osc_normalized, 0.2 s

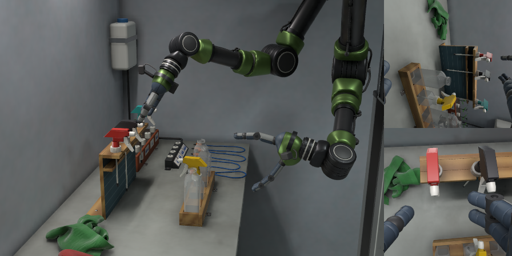R 651 131 341, 51 -7 -86, 1 -100 9, 63, tips 0 -49 145, 12 31 146, -12 31 146. L 328 272 254, 92 -6 -39, 37 -18 91, 126, tips 0 75 145, 12 -74 147, -12 -74 147. Base. Camera 285 1532 712, 15 -95 -28, -99 -16 0

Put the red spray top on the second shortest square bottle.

[0.182, 0.049, -0.092, 0.043, -0.030, 0.003, 0.18, 0.000, 0.045, 0.000, 0.000, 0.000, 0.000, 0.000, 0.000, 0.000, 0.000, 0.000, 0.000, 0.000, 0.000, 0.000, -1.00, 0.000, 0.000, 0.000, 0.000, 0.000, 0.000, 0.000, 0.000, 0.000, 0.000, 0.000, 0.000]
